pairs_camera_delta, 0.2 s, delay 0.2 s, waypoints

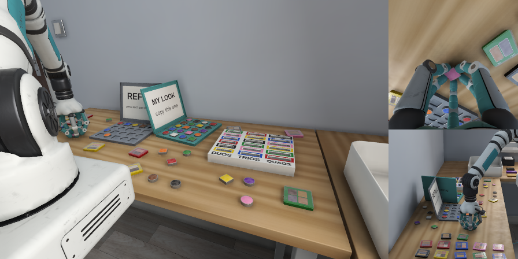R -501 14 853, 4 92 38, 59 -33 73, 27, tips 0 -22 147, 20 -6 146, 12 17 146, -12 17 147, -21 -6 147. Base. Camera 333, -4 -92 -38

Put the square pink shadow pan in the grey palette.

position x=+2 y=-7 z=-2 rotation rx=+0.1 ry=+0.0 rz=-0.1 grip=-15 thumb thumb_x=+0 thumb_y=+6 thumb_z=-2 index index_x=-5 index_y=+2 index_z=-3 middle middle_x=-3 middle_y=-6 middle_z=-3 ring ring_x=+4 ring_y=-6 ring_z=-3 little little_x=+7 little_y=+1 little_z=-3 | base forward=+0 left=+0 turn_left=+0.0
